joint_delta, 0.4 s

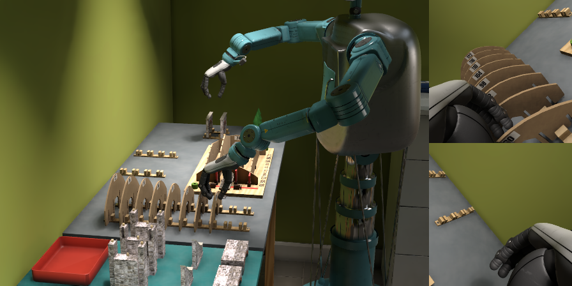R joints 73 73 -77 111 56 -57 46, 501 -358 194, 0 0 -100, 100 1 0, 26, tips 15 27 124, 24 67 126, 7 67 126. L joints 63 67 -87 94 48 -29 38, 517 368 71, 7 -1 -100, -98 19 -7, 15, tips 15 -32 124, 24 -62 126, 6 -62 125. Torso joints 368. Base. Camera 563 2150 817, -2 -95 -31, -100 3 0

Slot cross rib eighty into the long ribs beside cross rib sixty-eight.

R500500500500500500500501t500500500i500500500m500500500 L489493501490489509507488t500494500i499508499m500506500
